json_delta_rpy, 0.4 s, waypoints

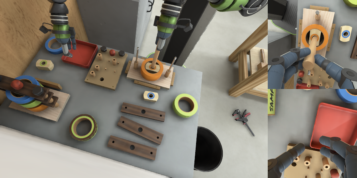R 599 -321 954, 3 -2 -100, -80 -61 -1, 27, tips 0 -23 146, 12 21 147, -12 21 147. L 403 16 1053, -8 -3 -100, 93 37 -9, 6, tips 0 10 144, 12 -12 146, -12 -14 146. Base. Camera 820 149 1521, -38 -20 -91, -58 82 6

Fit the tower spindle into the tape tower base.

{"right": {"position": {"x": 0.1, "y": 0.4, "z": 0.1}, "rotation": {"roll": -0.1, "pitch": 0.1, "yaw": 0.2}, "grip": 0.22, "thumb": {"thumb_x": 0.0, "thumb_y": -0.1, "thumb_z": 0.0}, "index": {"index_x": 0.0, "index_y": -0.1, "index_z": 0.1}, "middle": {"middle_x": 0.0, "middle_y": -0.1, "middle_z": 0.1}}, "left": {"position": {"x": -0.7, "y": 0.5, "z": -11.2}, "rotation": {"roll": -0.1, "pitch": 0.2, "yaw": -0.1}, "grip": 0.00, "thumb": {"thumb_x": 0.0, "thumb_y": -26.6, "thumb_z": -15.6}, "index": {"index_x": 0.0, "index_y": 24.2, "index_z": -12.4}, "middle": {"middle_x": 0.0, "middle_y": 24.4, "middle_z": -12.4}}, "base": {"forward": -0.2, "left": 0.6, "turn_left": 0.0}}
